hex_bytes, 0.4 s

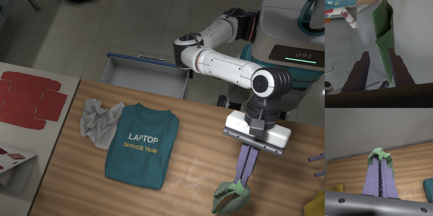R 117 694 52, -18 70 -69, -85 24 47, 3. L 409 960 117, -97 7 -23, 23 0 -97, 39. Base. Camera 2072, -10 94 33, 99 10 0

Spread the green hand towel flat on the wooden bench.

81881B7F180580AB4BF5D800800800800800800B15800800800
